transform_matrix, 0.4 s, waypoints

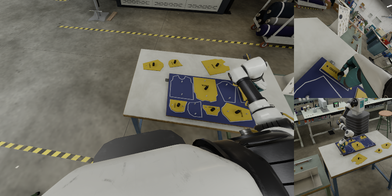R 321 -686 909, -1 -4 -100, -28 -96 4, 4, tips 16 33 124, 16 60 125, 7 45 63, -10 43 56, -22 41 51. Base. Camera 60 -20 1489, 48 -10 -87, -20 -98 0
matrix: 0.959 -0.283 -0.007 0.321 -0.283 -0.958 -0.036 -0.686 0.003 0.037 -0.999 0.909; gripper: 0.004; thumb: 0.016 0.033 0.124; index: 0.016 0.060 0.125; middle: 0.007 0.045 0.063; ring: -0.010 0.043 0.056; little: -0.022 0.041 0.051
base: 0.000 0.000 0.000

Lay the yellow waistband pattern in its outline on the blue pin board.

matrix: 0.955 -0.295 -0.017 0.322 -0.295 -0.954 -0.042 -0.685 -0.004 0.045 -0.999 0.900; gripper: 0.000; thumb: 0.017 0.042 0.122; index: 0.017 0.052 0.122; ring: -0.010 0.043 0.055; little: -0.021 0.041 0.051
